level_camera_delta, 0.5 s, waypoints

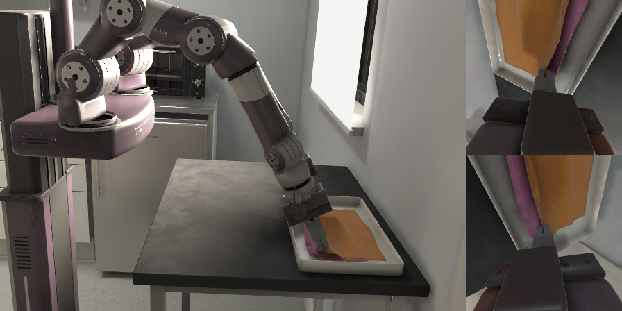R 215 480 905, 44 90 1, 90 -44 0, 2. L 218 480 1121, 43 90 0, -90 43 -1, 2. Base. Camera 1373, 1 31 95, 100 -5 0

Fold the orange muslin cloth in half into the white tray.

R494502501500500523518 L494502500500500523518 B500500500
